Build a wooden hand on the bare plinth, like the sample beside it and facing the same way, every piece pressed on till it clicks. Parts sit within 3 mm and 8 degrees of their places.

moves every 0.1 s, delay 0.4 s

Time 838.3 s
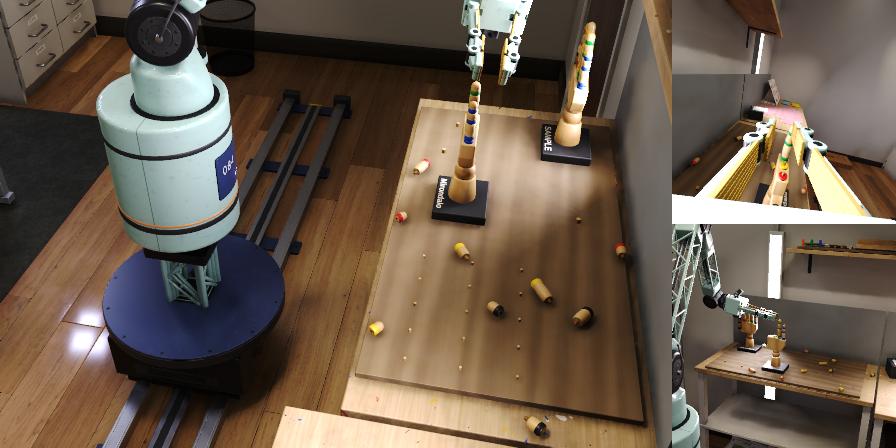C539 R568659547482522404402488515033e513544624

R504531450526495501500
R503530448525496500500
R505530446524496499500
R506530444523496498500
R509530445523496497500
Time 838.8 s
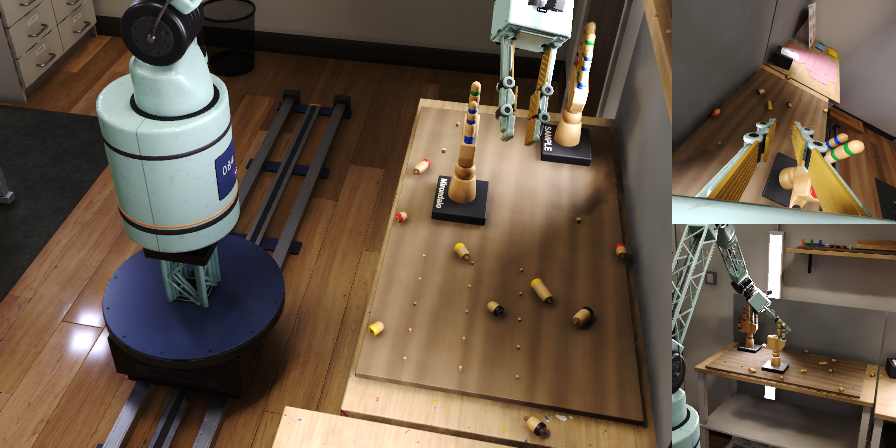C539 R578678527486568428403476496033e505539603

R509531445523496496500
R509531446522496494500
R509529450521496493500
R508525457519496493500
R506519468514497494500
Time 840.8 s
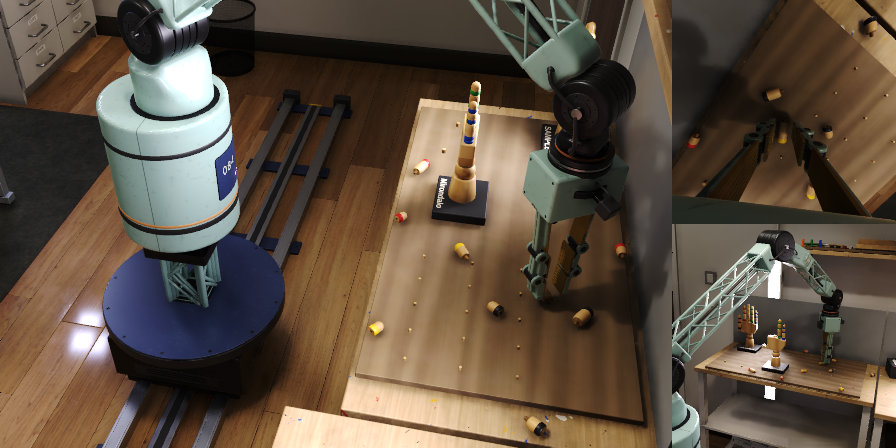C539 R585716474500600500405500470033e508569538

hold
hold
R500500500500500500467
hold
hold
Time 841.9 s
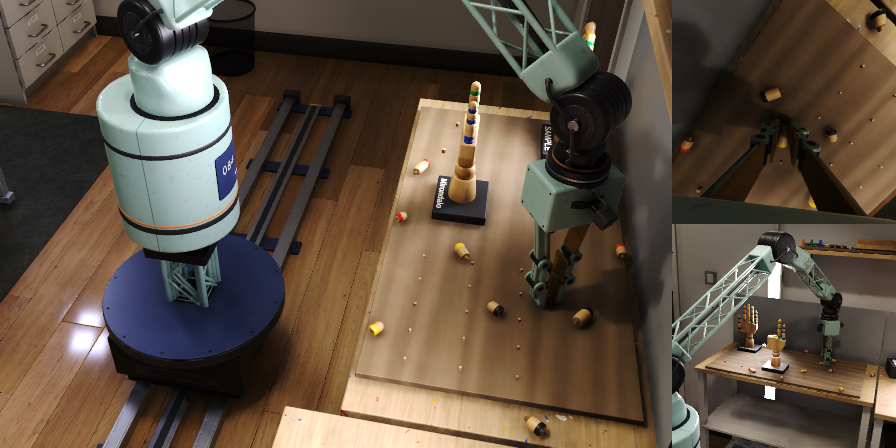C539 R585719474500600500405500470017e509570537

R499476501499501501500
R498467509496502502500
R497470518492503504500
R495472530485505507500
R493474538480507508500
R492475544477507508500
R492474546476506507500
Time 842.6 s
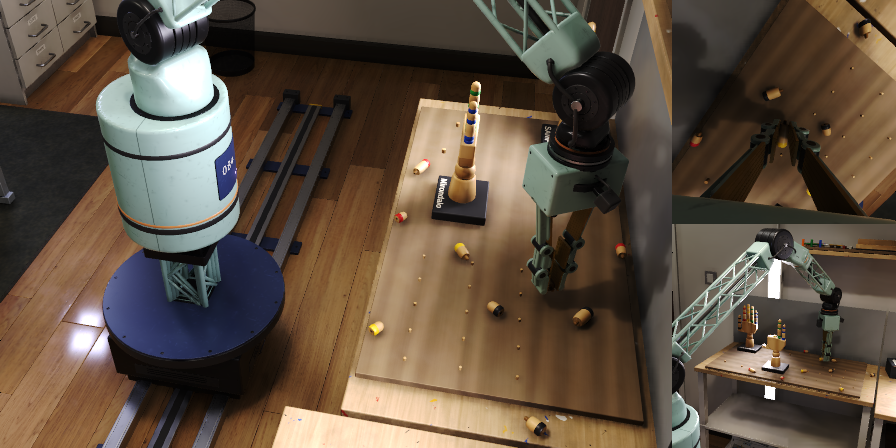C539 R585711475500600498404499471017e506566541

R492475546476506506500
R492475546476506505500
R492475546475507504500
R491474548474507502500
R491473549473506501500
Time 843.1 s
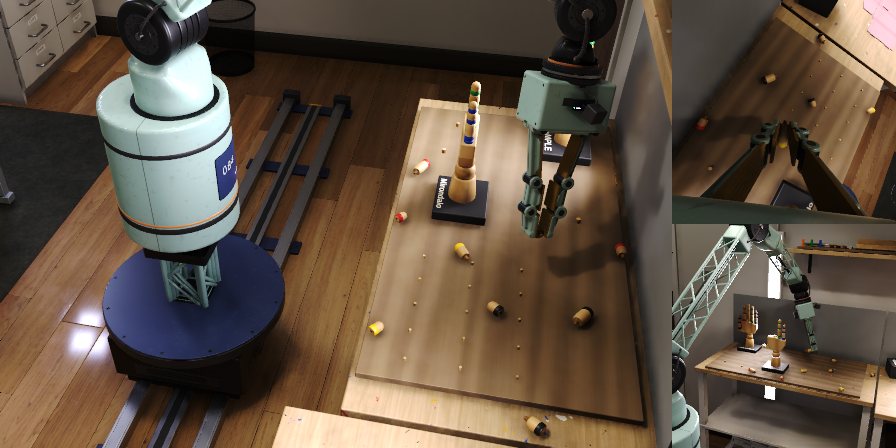C539 R581696497488592462403481486017e507547574

R491473548472505500500
R491473548470504500500
R491473549468504499500
R485472547466504497500
R478474542465504496500
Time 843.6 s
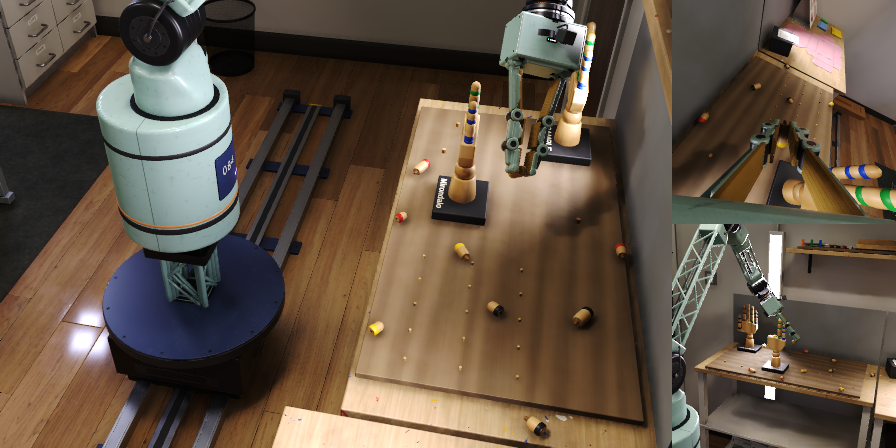C539 R577684519482570431403478504017e509543597

R473480530468504495500
R471487518474504495500
R476498504483504497500
R485507496491503499500
R494509494496503500500
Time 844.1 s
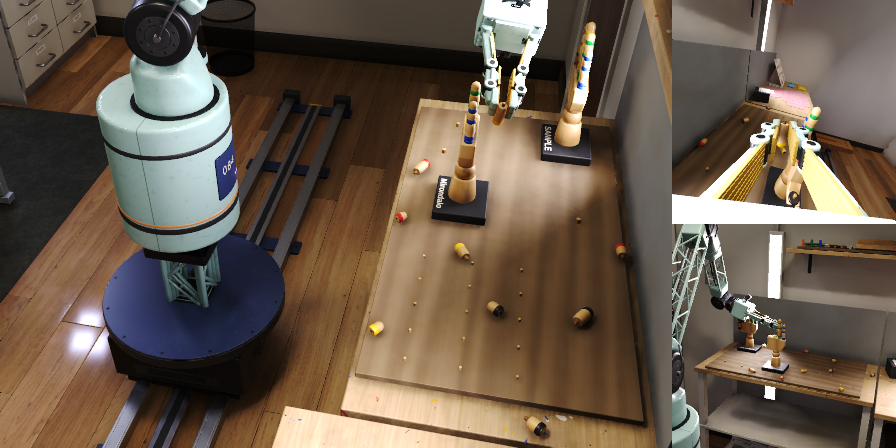C539 R570669543481526405402490517017e520550622

R498505497
hold
hold
R500501500
R500503500499500500500
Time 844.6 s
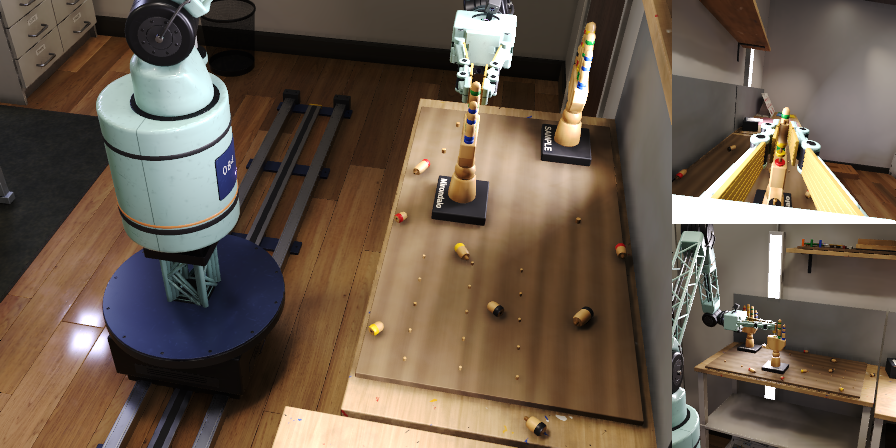C539 R560668547479500402402500521017e529560626

R500505500
R500505500
R500505500
R500505500
R500506500
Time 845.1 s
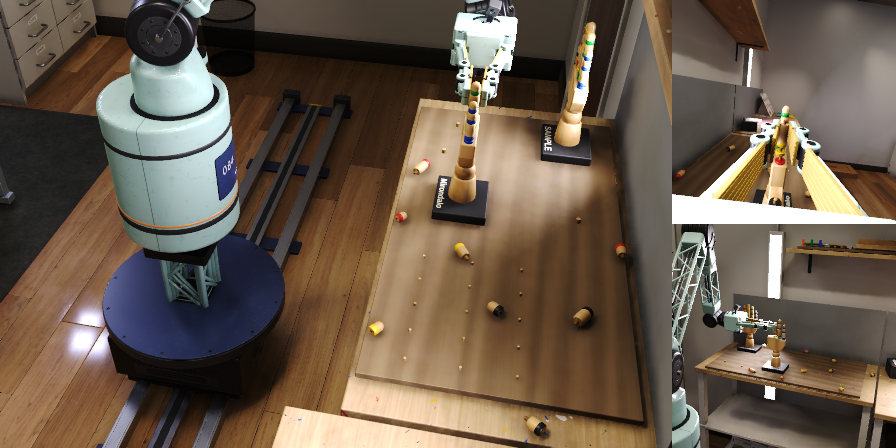C539 R560669547478500402402500522017e530561626

R500506500
hold
hold
R500502499
R500501500
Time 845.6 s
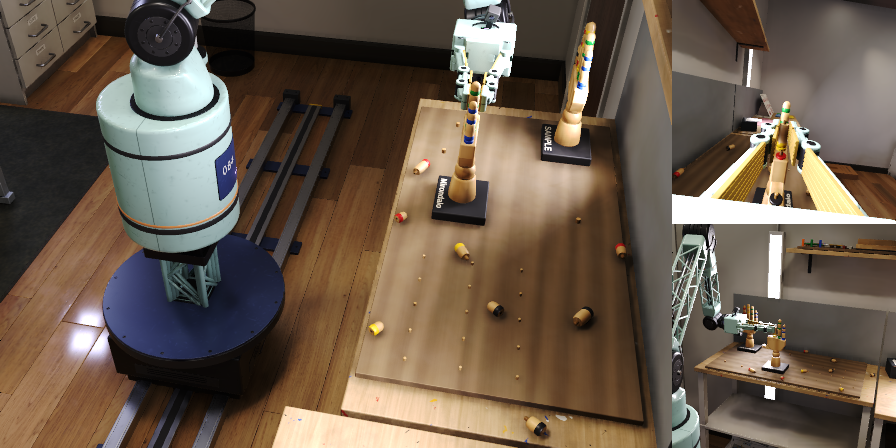C539 R560671547478499402402500522017e533564627

R500500500
hold
hold
R500500500500500500515
hold
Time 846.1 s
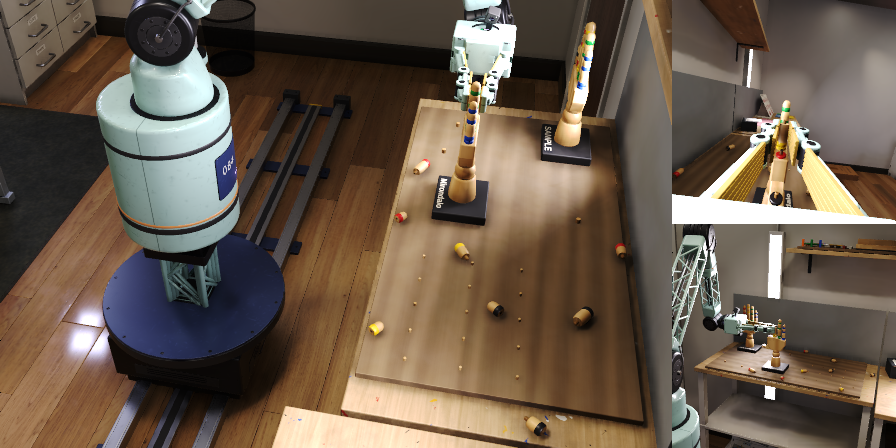C539 R560672547478499402402500522017e533564627

hold
hold
R501500504
R502500510
R507500515501501501500
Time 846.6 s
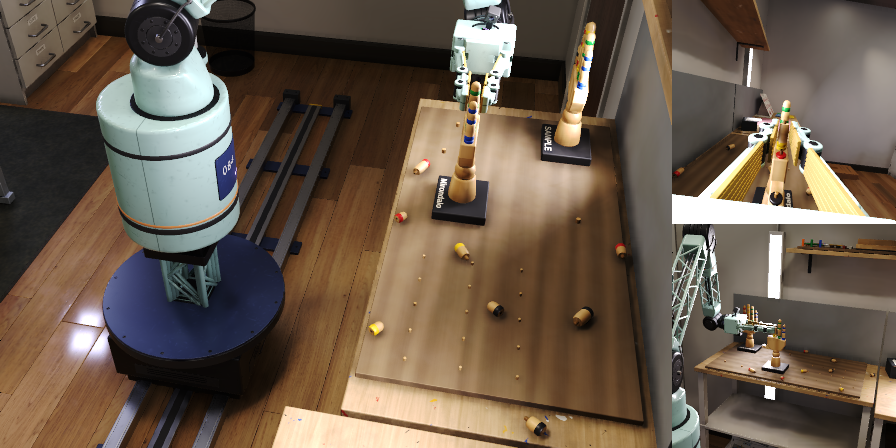C539 R560672547478499402402500522029e532564627

R513500517503501502500
R524502508507502504500
R535504491514504508500
R537512472521506509500
R528521459527506508500
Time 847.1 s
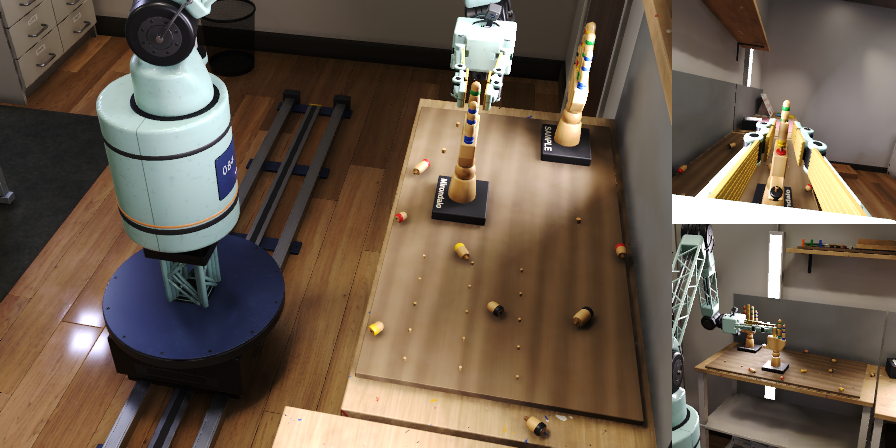C539 R561672550478500402402500522032e533564629

R514531453531504505500
R503539452534503501500
R496540454535501498500
R495538456535498497500
R493531460534495497500
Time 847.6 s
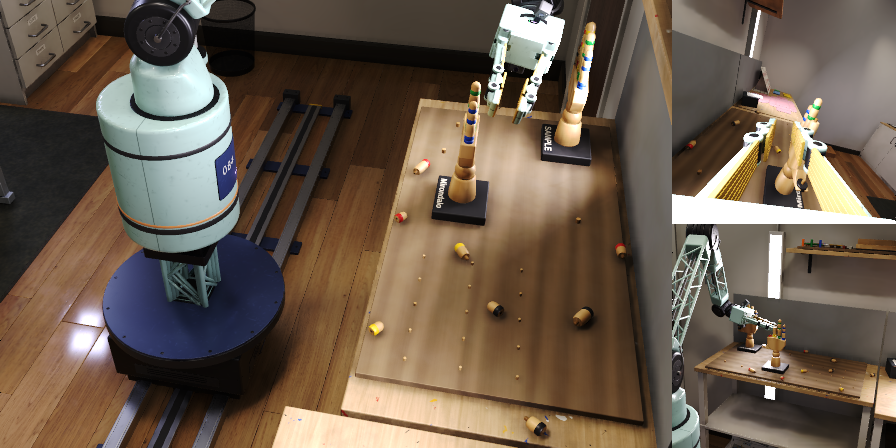C539 R577678541465528411407478529032e531562615

R490525463533492497500
R486520466531490495500
R483516470530490493500
R481514475528491491500
R479512479525491489500
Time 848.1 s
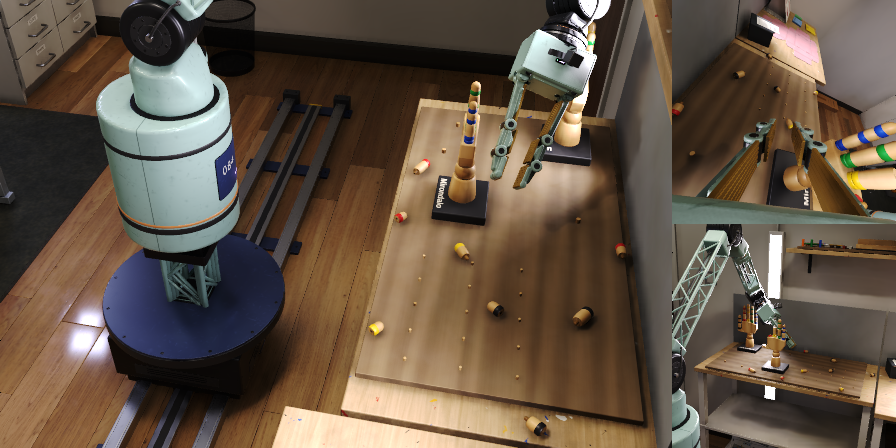C539 R575697519464572441408464513032e520555588

R476510483523491488500
R475508486520491487500
R475508488517492488500
R480507491513494490500
R486505493509496493500
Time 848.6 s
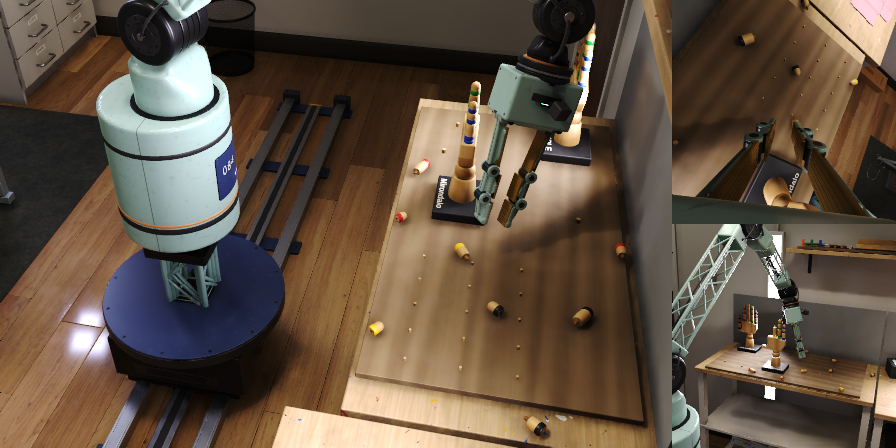C539 R566705506479594474405474485032e505548570

R492503496505498496500
hold
hold
R500511501
R499522501
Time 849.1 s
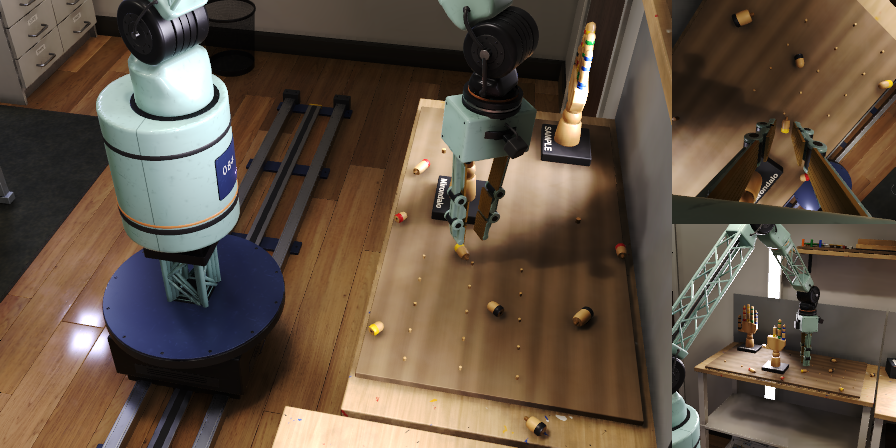C539 R555709501500600499405499468032e488543555

R500528501
R500522501
R500513500
hold
hold
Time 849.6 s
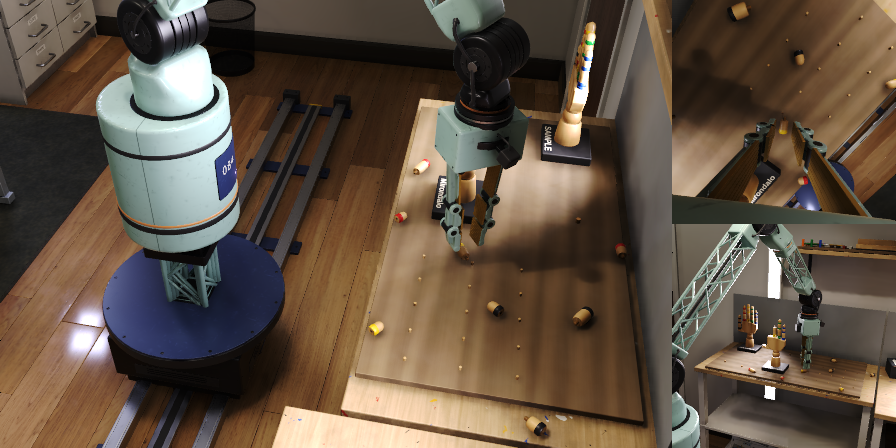C539 R555715501500600500405500468032e491546552

hold
R500500500500500500468
hold
hold
hold
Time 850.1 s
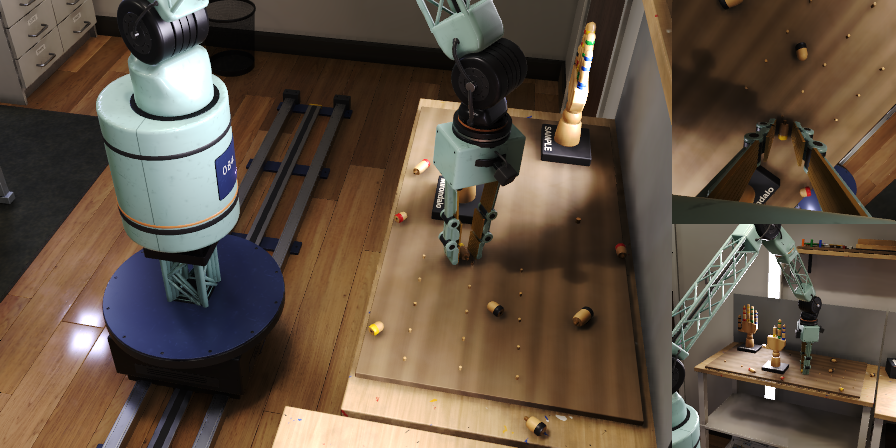C539 R555720501500600500405500468032e493548551

hold
hold
hold
hold
R500488500
R499474501499501500500
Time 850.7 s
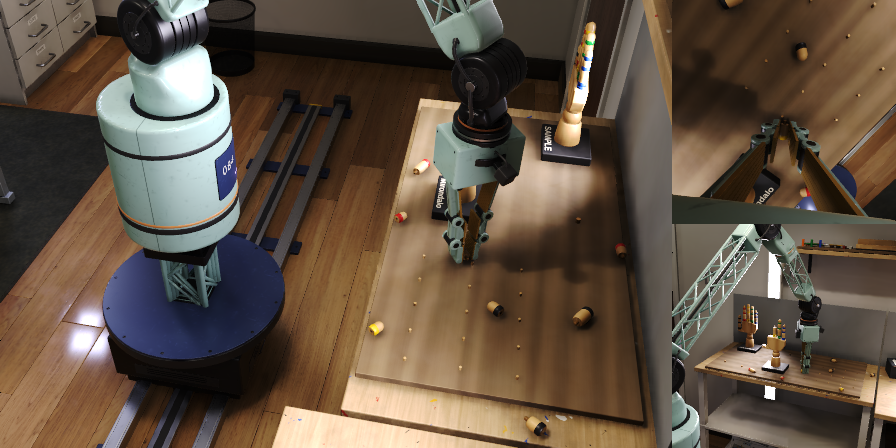C539 R555719501500600500405500468016e493548551

R494457506495504501500
R489450511490508502500
R485445516486511503500
R483446519484513503500
R482448519483513503500
R482449519482513503500
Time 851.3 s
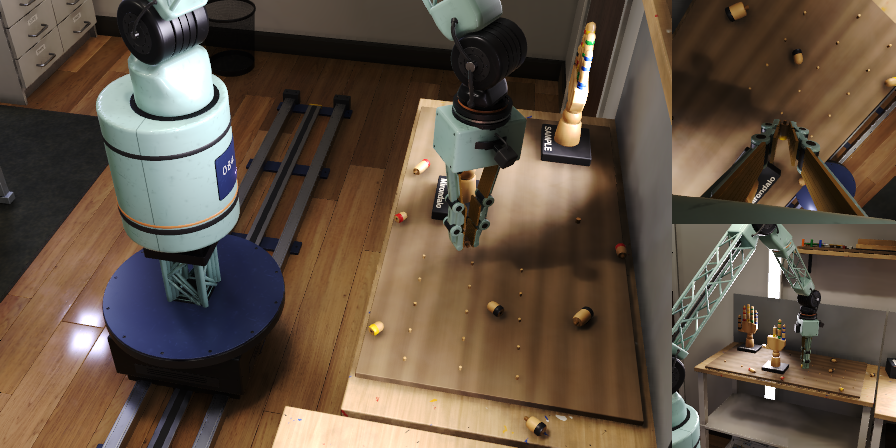C539 R554710502500600498405500470016e488542556

R484453521481512504500
R486456525480512505500
R488462528479510505500
R492469531478508504500
R496475532478506504500
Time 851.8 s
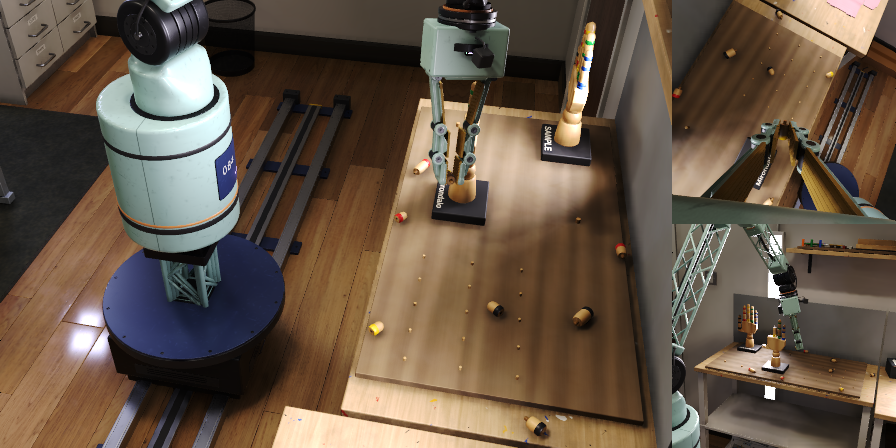C539 R544679512494594467400492495016e470522587

R501481533479505504500
R505486533479504504500
R509490533477503504500
R514492533475502504500
R518493532473502503500
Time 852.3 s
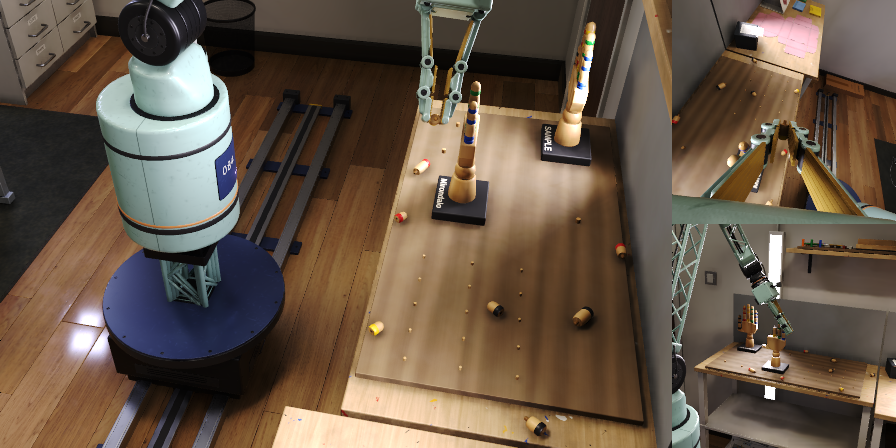C539 R540662528483576437401489513016e470519605

R522496526472501503500
R525497520472501502500
R528500512473500501500
R528504505475499501500
R524510498478498501500
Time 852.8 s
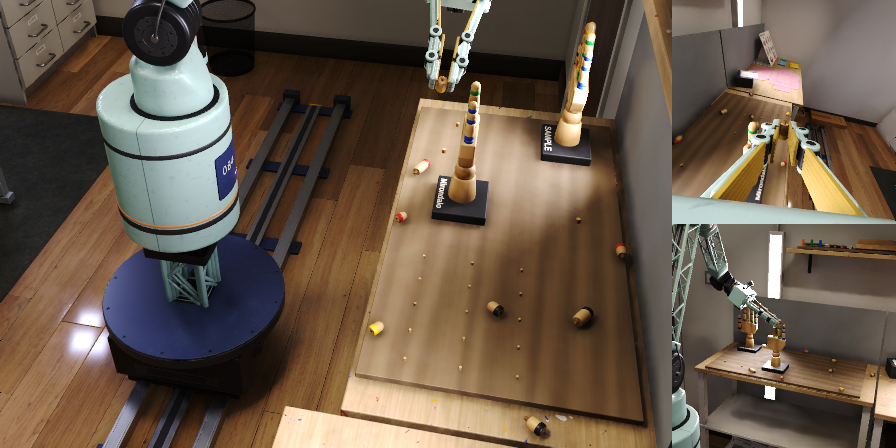C539 R545657543478547414402491520016e487527618

R515514494485498500500
R507514493
R501508495498499500500
hold
hold
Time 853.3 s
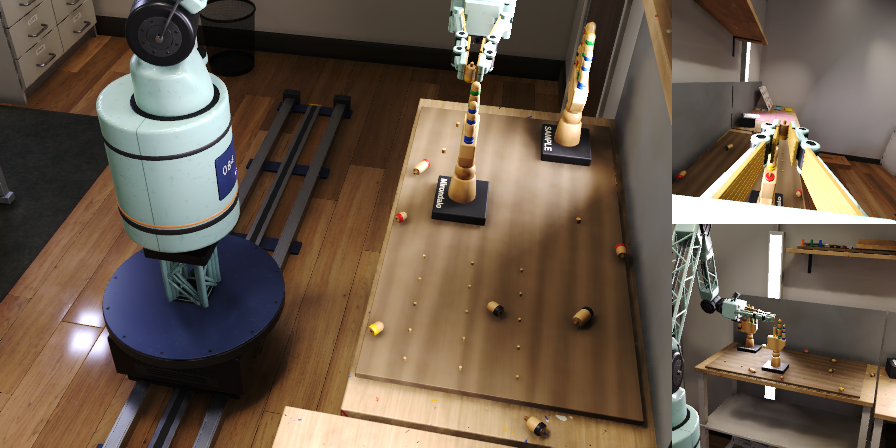C539 R558658548477507403403499523016e519549627

hold
R500502500
R500503500499500500500
R500504500
R500505500
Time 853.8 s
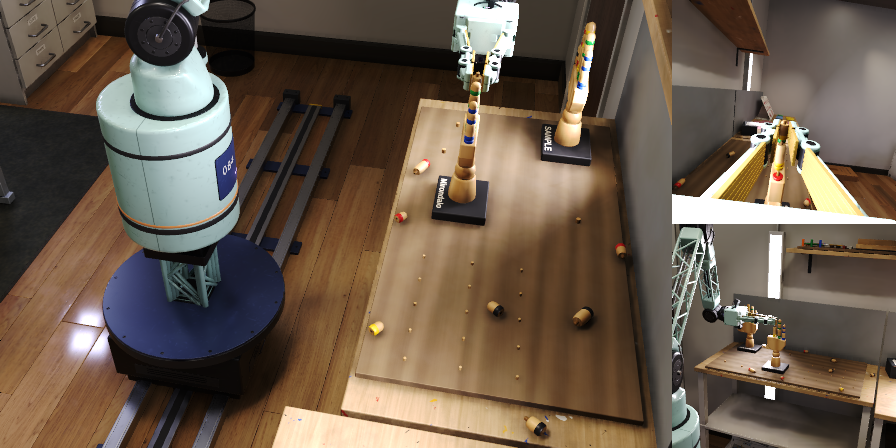C539 R560661546479500402402500521016e525555626

R500506500
R500506500
R500506500
R500506500
R500506500
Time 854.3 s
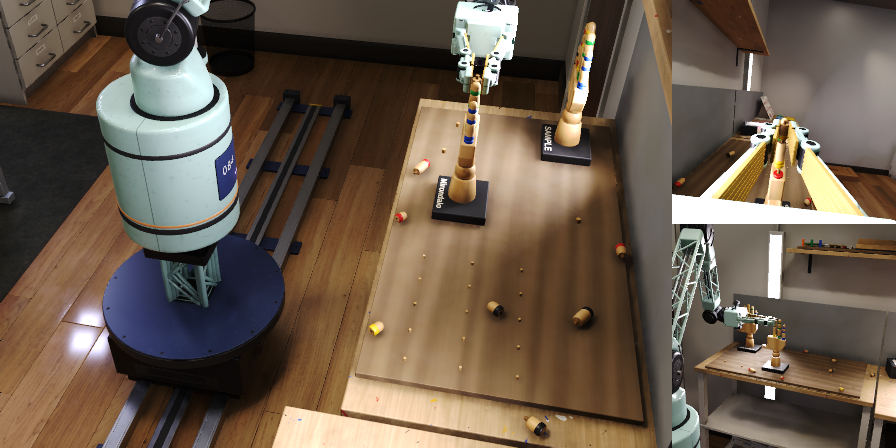C539 R560663546479499402402500521016e526557626

hold
R500502500
R500500500
R500500500
hold
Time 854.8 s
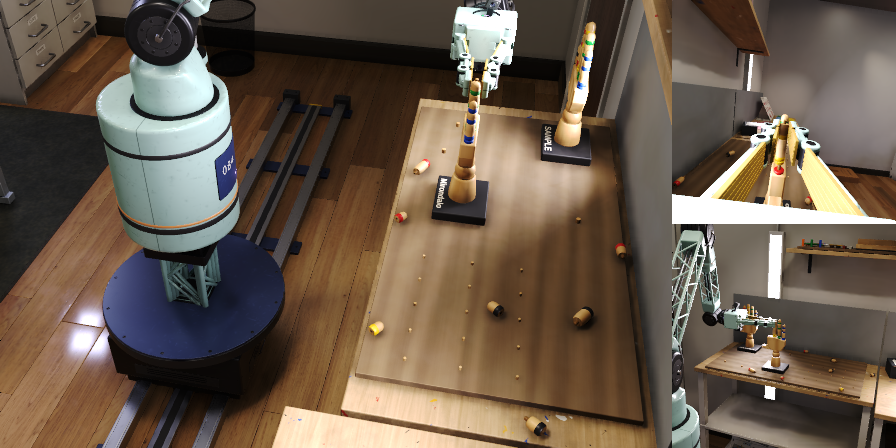C539 R560664547479498402402500521016e528559626

hold
R500500500500500500514
hold
hold
hold
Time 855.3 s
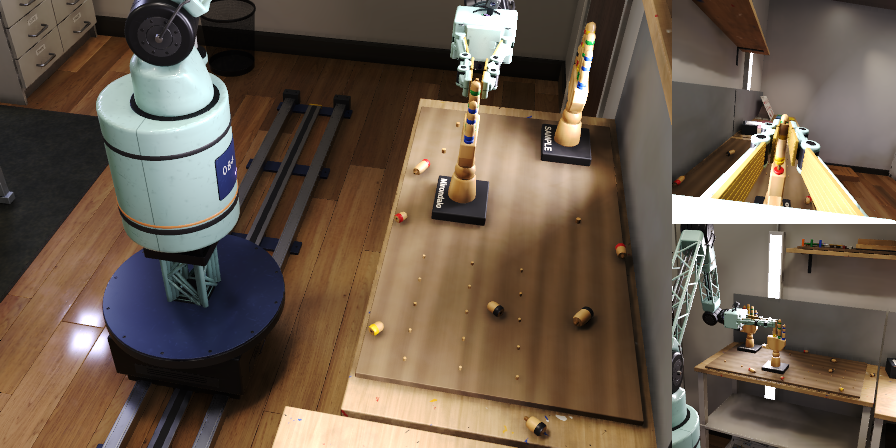C539 R560664546479499402402500521016e528558626

hold
hold
R501500504
R502500511
R501500517500502498500
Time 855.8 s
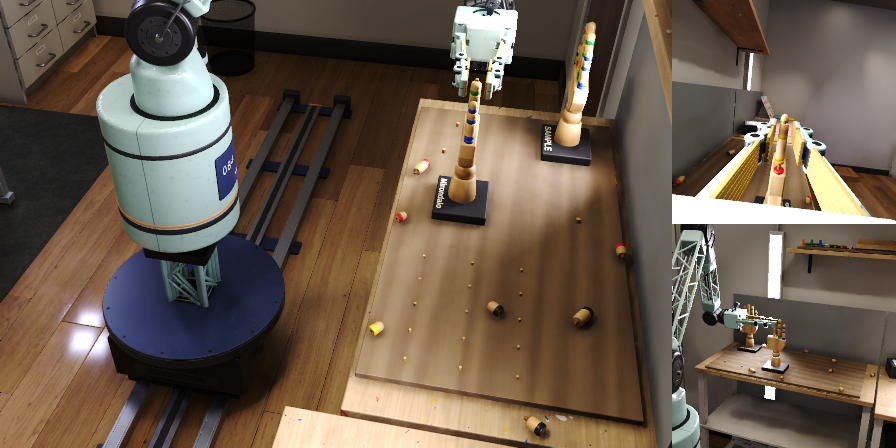C539 R560664546479499402402500521030e528558626

R497501521501504494500
R490503518503508486500
R481504512505514478500
R476506504506518473500
R474507499506520470500
R474508493507520470500
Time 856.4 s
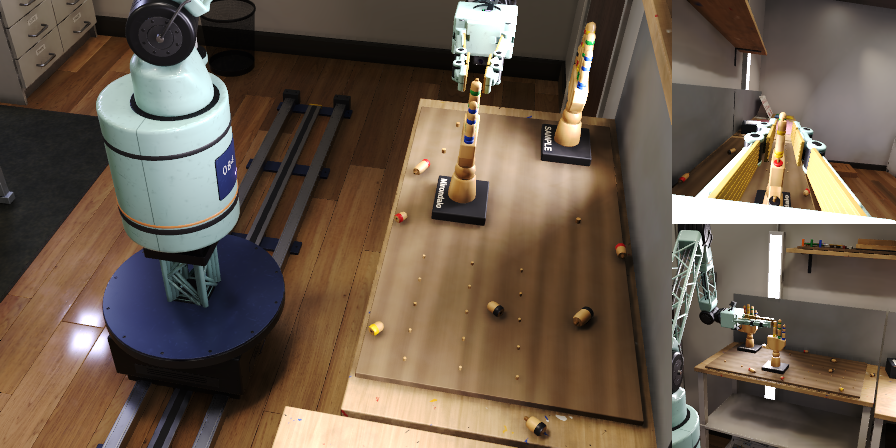C539 R560665553476500403403504524030e528558630

R475509487507520470500
R476509480507521470500
R477509473506521469500
R478508468506521470500
R478508465505521470500
